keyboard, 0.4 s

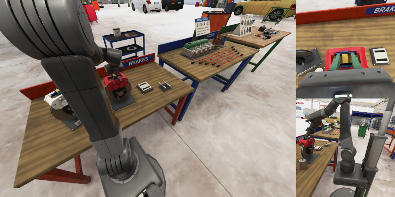R -253 411 640, -33 79 51, 84 0 55, 33. Base. Head -36 47. Camera 713, 0 73 68, 100 0 0

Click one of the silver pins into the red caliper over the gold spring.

> d63 f1 w20 x4
